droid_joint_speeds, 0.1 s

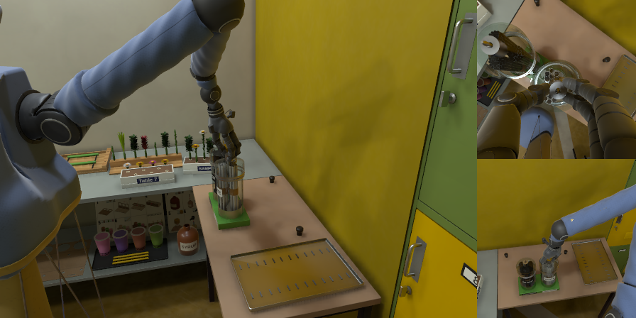R joints 19 125 -34 135 -57 1 -106, 423 -664 1067, 17 -19 -97, -66 -75 3, 19, tips 0 -21 176, 15 20 177, -15 21 178. Torso joints 713. Base. Camera -865 -853 1603, 91 10 -39, 11 -99 -2

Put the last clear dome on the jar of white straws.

[-0.04, -0.05, 0.02, -0.01, 0.00, -0.04, 0.01, 0.97, 0.000, 0.000, 0.000, 0.000, 0.000, 0.000, 0.000, 0.000, 0.000, 0.000, 0.000, 0.000, 0.00]
